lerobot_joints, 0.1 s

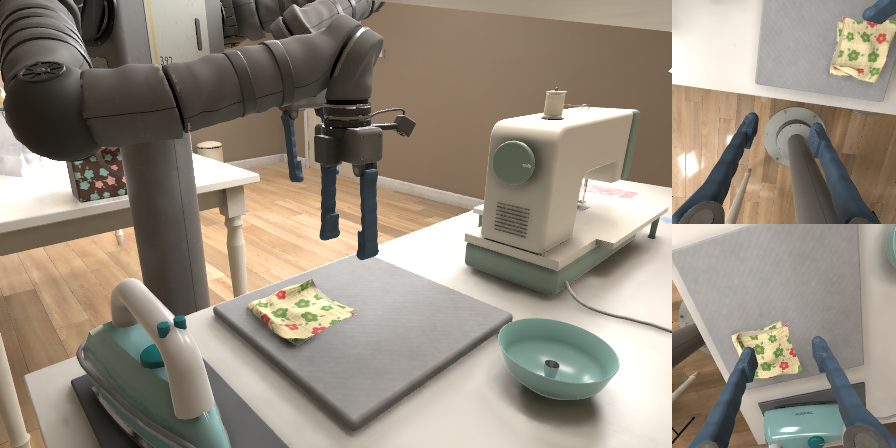R joints 58 39 -60 97 112 -127 -143, 540 -218 146, 0 0 -100, 84 -54 0, 76. L joints 101 17 -110 121 -122 81 -127, 395 -12 191, 14 -8 -99, -48 -88 0, 70. Camera 754 -794 386, -35 87 -34, 93 37 -1
{"right_j1.pos": 58.5, "right_j2.pos": 38.7, "right_j3.pos": -59.7, "right_j4.pos": 97.4, "right_j5.pos": 111.9, "right_j6.pos": -127.1, "right_j7.pos": -142.5, "right_grip.pos": 61, "left_j1.pos": 101.4, "left_j2.pos": 17.2, "left_j3.pos": -109.5, "left_j4.pos": 121.2, "left_j5.pos": -121.6, "left_j6.pos": 80.7, "left_j7.pos": -126.6, "left_grip.pos": 56}

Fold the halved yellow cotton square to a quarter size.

{"right_j1.pos": 57.3, "right_j2.pos": 38.9, "right_j3.pos": -61.4, "right_j4.pos": 97.2, "right_j5.pos": 108.1, "right_j6.pos": -123.2, "right_j7.pos": -129.2, "right_grip.pos": 41, "left_j1.pos": 101.4, "left_j2.pos": 17.2, "left_j3.pos": -109.5, "left_j4.pos": 121.2, "left_j5.pos": -121.6, "left_j6.pos": 80.7, "left_j7.pos": -126.6, "left_grip.pos": 56}
